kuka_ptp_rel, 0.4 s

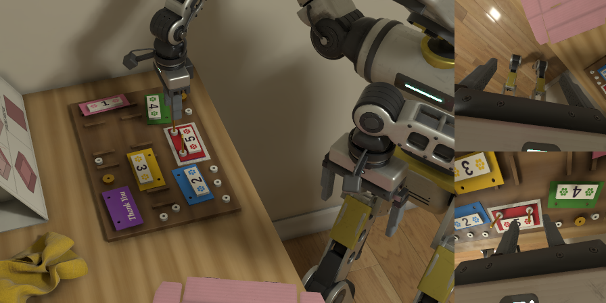R joints 10 130 -46 117 -60 48 24, 252 -496 94, 0 0 -100, -49 -87 0, 42. L joints 112 22 -85 95 -68 101 -105, 401 49 268, 0 0 -100, 0 -100 0, 110. Torso joints 352. Base. Camera 1176 400 1159, -57 -46 -68, -63 77 1

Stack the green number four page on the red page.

R: PTP_REL {A1 9.84, A2 -3.46, A3 -4.76, A4 -3.11, A5 -3.87, A6 7.04, A7 -38.23}
R: GRIP(91.6)
L: PTP_REL {A1 0.00, A2 0.06, A3 0.01, A4 0.06, A5 0.00, A6 -0.01, A7 0.00}
